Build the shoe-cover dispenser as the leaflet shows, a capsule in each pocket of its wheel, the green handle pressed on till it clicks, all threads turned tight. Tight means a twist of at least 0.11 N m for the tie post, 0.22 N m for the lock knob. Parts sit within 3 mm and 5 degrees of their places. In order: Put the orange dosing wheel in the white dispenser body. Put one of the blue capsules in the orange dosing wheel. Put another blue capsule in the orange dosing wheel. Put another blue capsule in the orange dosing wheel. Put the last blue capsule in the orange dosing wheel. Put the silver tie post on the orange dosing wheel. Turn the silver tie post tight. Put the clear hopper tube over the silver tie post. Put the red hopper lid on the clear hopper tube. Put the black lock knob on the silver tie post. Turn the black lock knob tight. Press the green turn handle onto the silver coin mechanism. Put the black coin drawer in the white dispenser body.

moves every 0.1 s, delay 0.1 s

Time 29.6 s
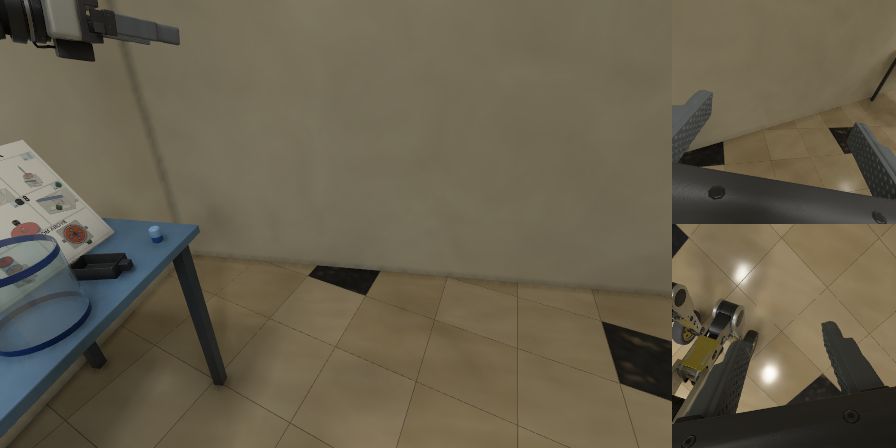C531 R585550286486597522585500552060e630537228 L437499384570517569570500429110e392511277 E500531

B505501505
B511501514
B520500522
L499502502 B528500529
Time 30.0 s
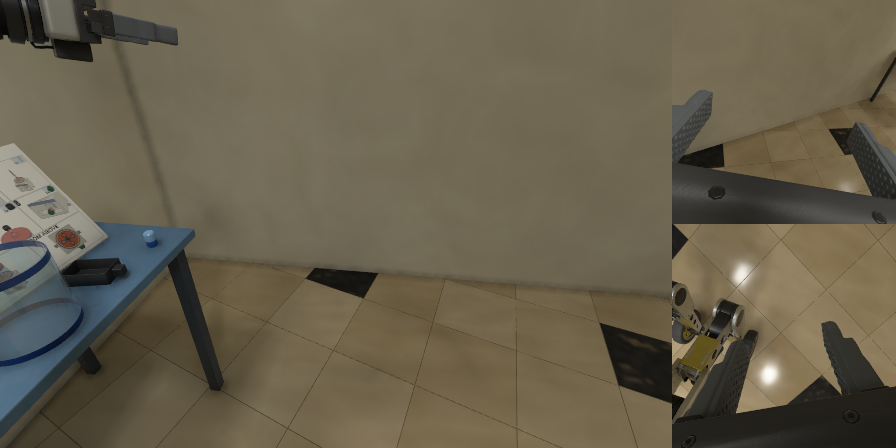C530 R585550287486596522585500553060e630537229 L436499383570517569570500429110e392511277 E500530

R500500501 L499501501 B535501536
B542502544
L499500500 B548502551
R499500501 B553503556
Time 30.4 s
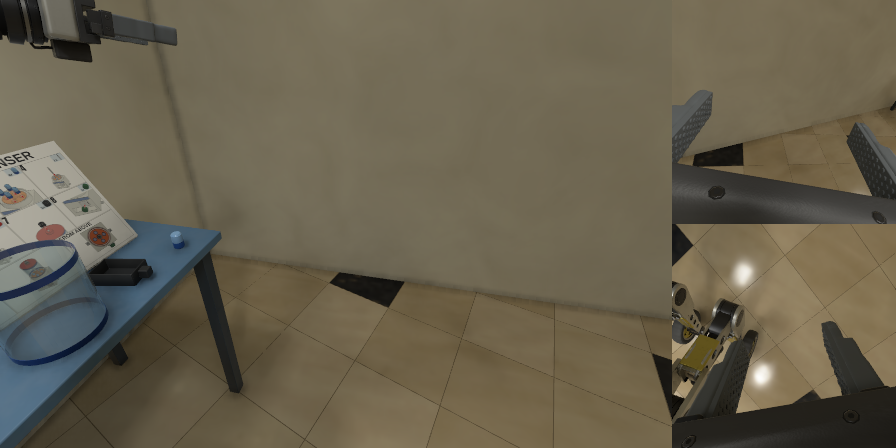C530 R585550287486597522585500553060e630537229 L436499383570517569570500429110e392511277 E500530

L499501500 B557503561
B561504566
R500500501 B565504571
B569505574
